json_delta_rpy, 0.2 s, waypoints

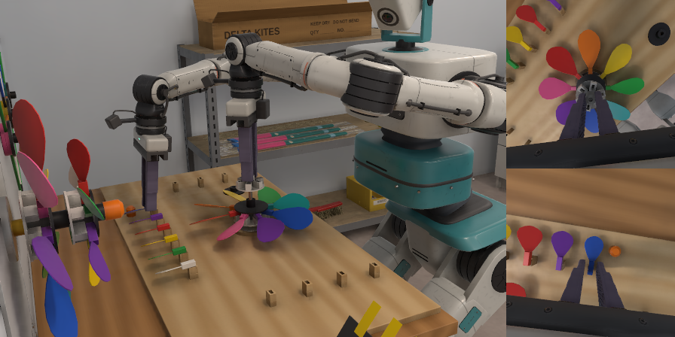R 644 -156 53, 12 0 -99, 0 -100 0, 22. L 457 -5 137, 1 1 -100, -65 -76 -1, 18. Base. Camera 884 1029 533, -37 -87 -33, -91 40 -4

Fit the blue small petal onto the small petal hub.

{"right": {"position": {"x": 0.0, "y": -0.3, "z": -0.6}, "grip": 0.06}, "left": {"position": {"x": 0.0, "y": 0.0, "z": -24.0}, "rotation": {"roll": -0.1, "pitch": 0.1, "yaw": 0.0}, "grip": 0.09}}
